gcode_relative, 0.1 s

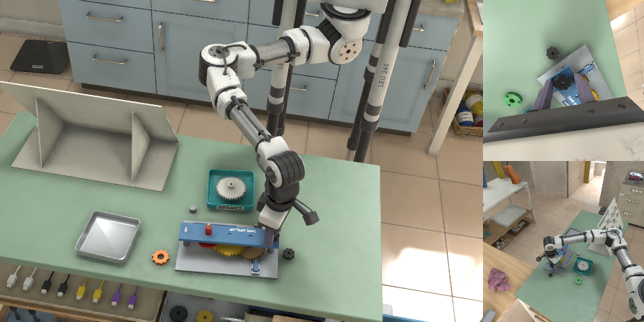R 760 -65 940, 0 -2 -100, 97 -23 1, 42. Base. Camera 1568 -28 2008, -69 -11 -72, -21 98 6

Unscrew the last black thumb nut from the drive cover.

G91 G1 X0.0 Y-0.4 Z-0.4 A0.2 B0.0 C-0.6 S1.9
